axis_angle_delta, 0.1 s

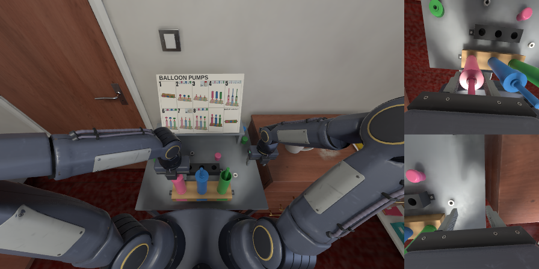R 373 -260 122, 0 0 -100, 0 -100 0, 67. L 272 96 208, 0 -1 -100, 1 -100 1, 51. Base. Camera 48 -1 744, 63 0 -78, 0 -100 0

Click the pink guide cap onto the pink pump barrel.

left position: 0.0 0.0 0.0; rotation: 0.99 0.10 0.00 0.5; gripper: 7.6
base: 0.0 0.0 0.0
